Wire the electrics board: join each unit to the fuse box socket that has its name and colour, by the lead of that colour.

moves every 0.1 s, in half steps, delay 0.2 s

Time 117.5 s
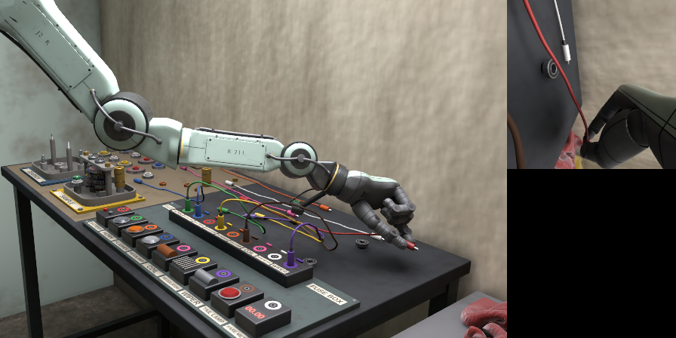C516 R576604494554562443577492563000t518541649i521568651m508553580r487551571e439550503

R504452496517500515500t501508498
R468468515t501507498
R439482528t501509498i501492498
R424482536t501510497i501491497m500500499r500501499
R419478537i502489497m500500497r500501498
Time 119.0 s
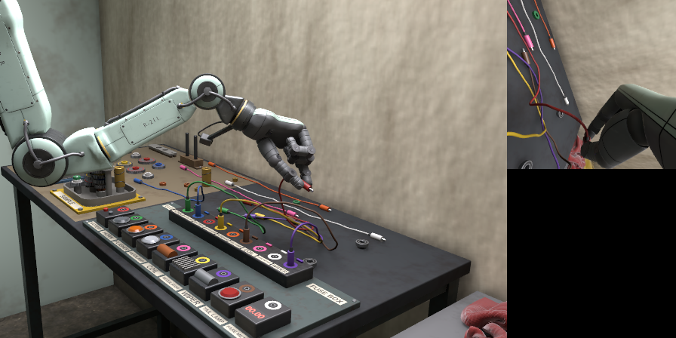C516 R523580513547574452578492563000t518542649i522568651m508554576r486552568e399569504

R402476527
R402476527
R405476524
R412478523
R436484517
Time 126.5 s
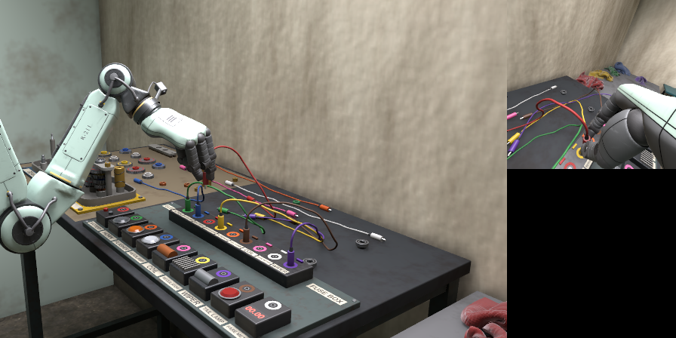C516 R475584529533592519577486438000t518542649i522568651m508554576r487552567e387601496

R503554499526524497500i501493498m500499503r500499503
R503554499521518499500r500499503
R504548502513512500500m500500503
R504528502r500499501
hold
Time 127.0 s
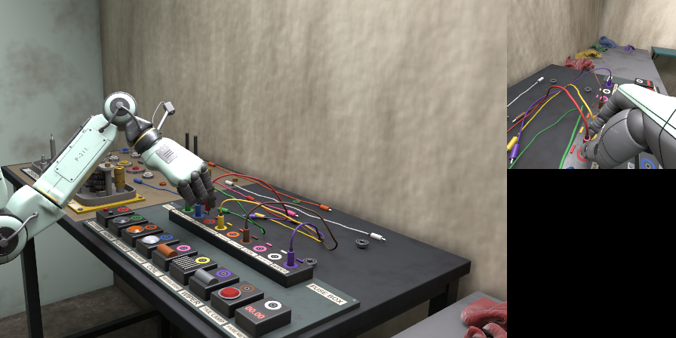C516 R476599529539586532562501422000t518542649i521569651m508553579r487551570e378603489

R500498500500500500500
Rr500500501
hold
R500500500
R499502502t501508498i501491497
R499506502499500497500t501509498m500500499r500500498
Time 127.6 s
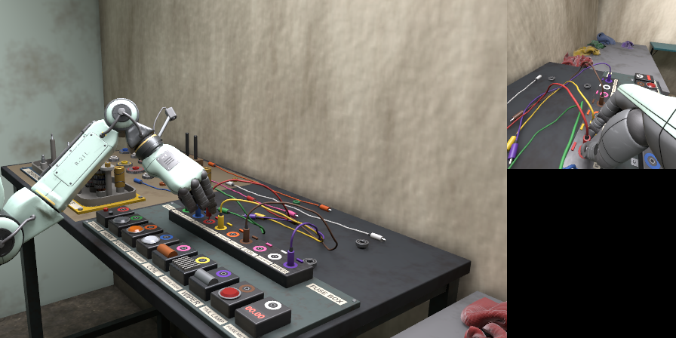C516 R476602529540586533561502421000t518542649i521569651m508553580r487550572e377603488

R501508503m500500498r500501498
R502510501r500501498
R500508500
R496506498
R496506500t501510497i502490497m500500498r500500499
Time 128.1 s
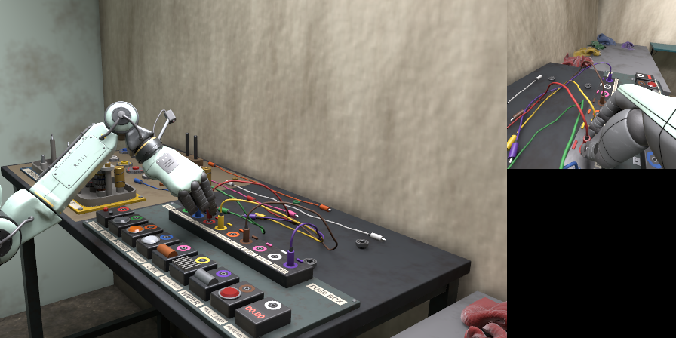C516 R476603530541585533561501421000t518542649i521569651m509553579r487551570e376603487

R498506504t501511497i502488497
R502506505t501513496i502487496r500500498
R504506502t502514495i502485495m500501499
R503508499t502516495i503484494r500501499
R502508496t502517494i503483494
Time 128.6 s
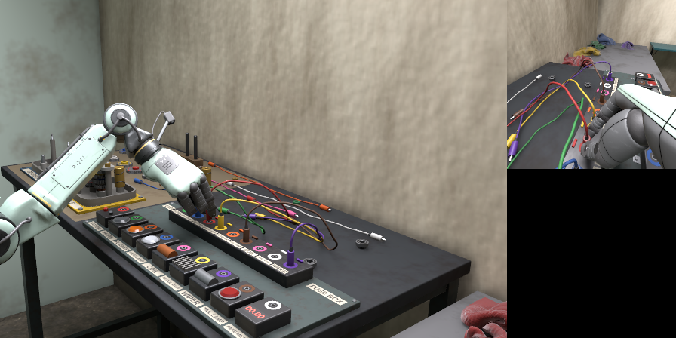C516 R476604530541585533561501421000t518543649i522568651m509553577r487551568e375603487

R499508497
R496508500
R496510503
R501512503
R502512501
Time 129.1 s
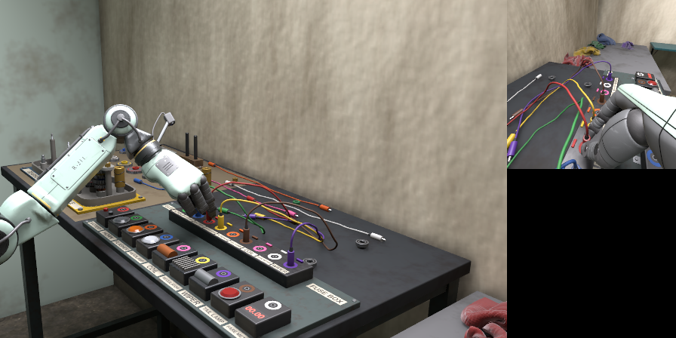C516 R476604530541585533561501421000t518543648i522568651m509554576r487552567e375603486

R502512501
hold
hold
R500508500t502513497i502487496
R502504501498500504500t500504499i500496499
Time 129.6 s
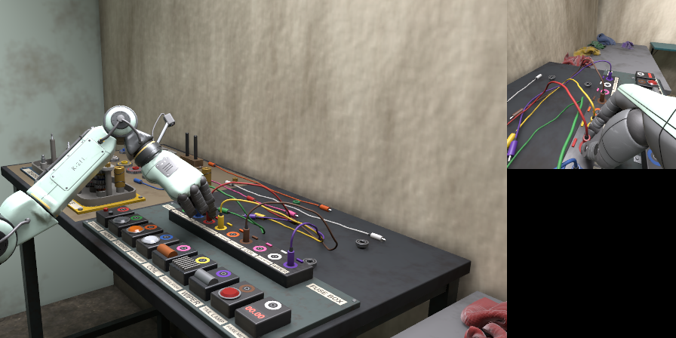C516 R476605530541585533561501421000t518543648i522568651m509554576r487552567e374603486

R503500504490500511500t500499500i500501500
R503498504482500518500
R504492504479500519500t500499500
R504486504480500517500i500500499
R503488504487500512500t500497499i499502499
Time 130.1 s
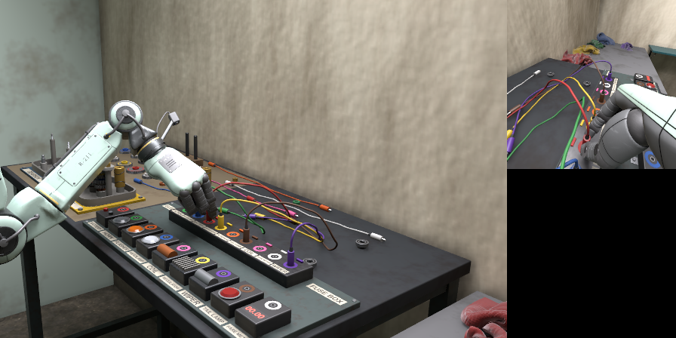C516 R476605530535590527561500421002t518541649i522570651m509554576r487552567e379603490

Rt501494499i499508499m500499503r500498503
Rt501494500i499508499m500499504r500497507
Rt501497501i499504500m499498509r500497508
R500498500t501502500i500498500m499499511r500498509
R501486503t501506500i500496500
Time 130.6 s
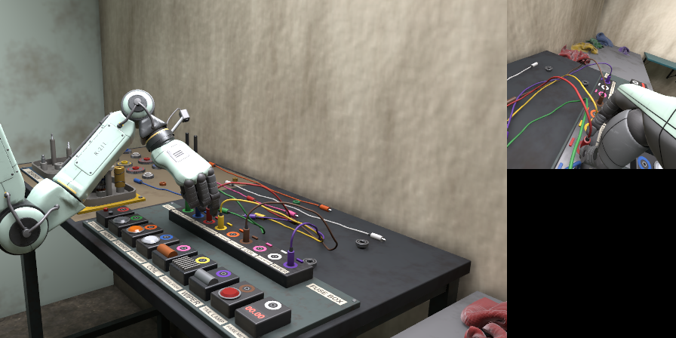C516 R476603530527594518561498421010t518536648i521576650m509553578r487550571e386601496

R503474504t501506500i501495500
R503480504i500495500
Rt500504500i500495500
R500502500t500504500i501495500
R500504500t500504500i501495500
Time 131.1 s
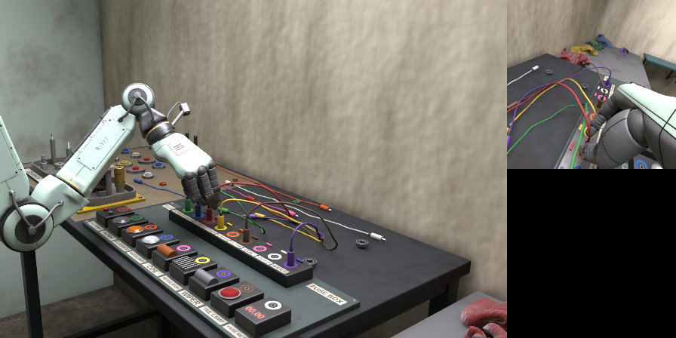C516 R476599531527594518561498421002t520541649i521572650m508552589r487548579e388600498

R500508500t500504500i501495500
R498512499t499504500i500495500
R498516499t500502499i500497499
R498522499t500509498i501490497m500500498r500501498
R498530499t501512497i502488496m500500496r500500496
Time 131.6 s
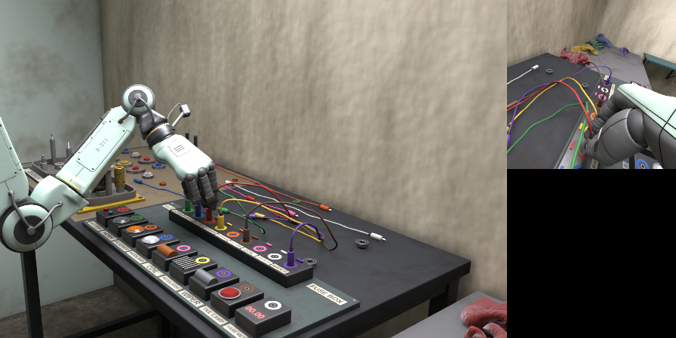C516 R476600531527594518561498421000t520545649i522567651m508552589r487548579e387600497

R498530499t500508498i501491498
R498530499m500500496r500500497
Ri501491497r500501498
hold
hold
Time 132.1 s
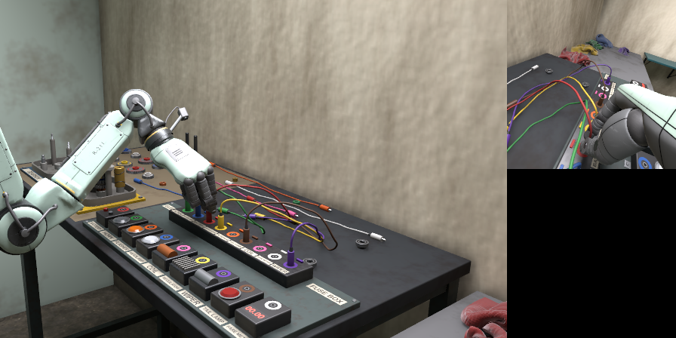C516 R476602530529594519561497421000t521546649i522566651m508553585r487548575e385601496

R497520501500500500500t499509498
R498512499504500496500t499504498i501496498m500500501r500500501
R498506499506500492500t499497499i500504499m500500504r500499504
R495498497506500492500t499491499i499509499m500500506r500499505
R483476489t499491500i499510500
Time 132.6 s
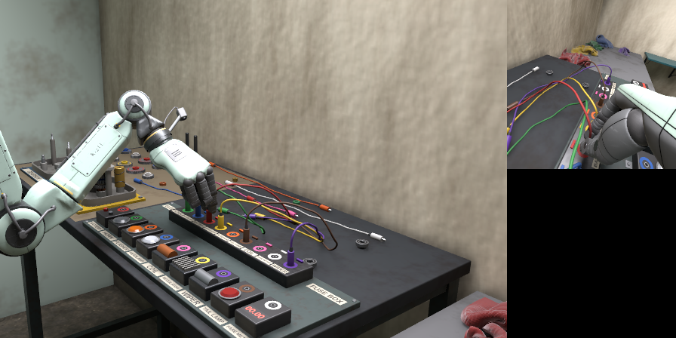C516 R476602530531593521561497421000t521545649i522566651m508553584r487549574e384601494

R473454482499498497500r500500502
R471444481489488499500i499503500
R478440487479478501500
R493438496476474504500
R509442509476474504500
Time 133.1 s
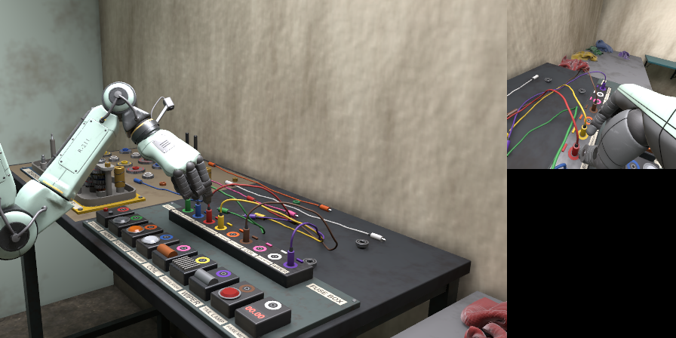C516 R471594527534591522564494423009t519536648i521576650m508553590r487548579e382602493

R530458524474474503500
R549476536474472503500
R555488541474472503500
R554494540475472501500
R553496542475472501500
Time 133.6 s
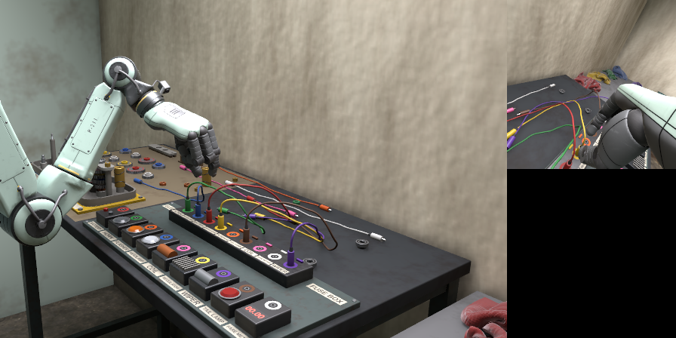C516 R476581531528596507581480445009t520536648i521576650m508553590r487548580e392598502

R554498543477472502500
R556500544478472500500
R556502544478472500500
R554502543478472500500
R553502542475472501500
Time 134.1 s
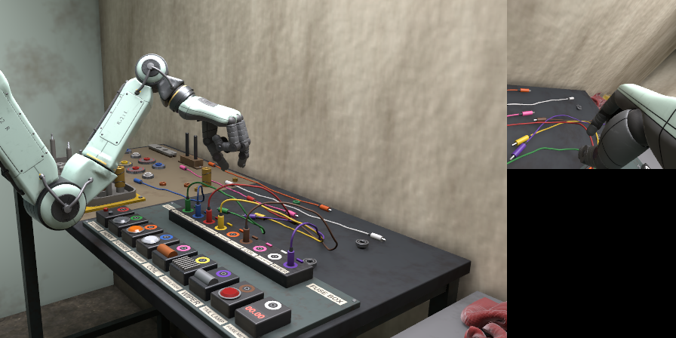C516 R491579542526596491593473475009t520536648i521576650m508553590r487548580e401593510

R553504542475472501500
R553506542478472500500
R551514541478472500500
R549520540478472500500
R547528539477472502500
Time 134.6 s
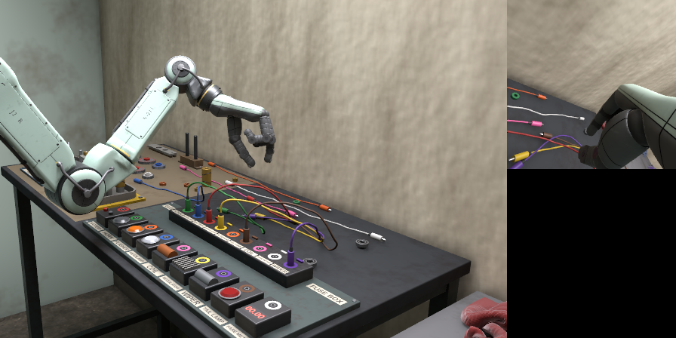C516 R506580553529592475596472507009t520536648i521576650m508553590r487548580e410587516

R546536537477472502500
R539546533478472500500
R533552528478472500500
R528558525477472502500
R525562522477472502500
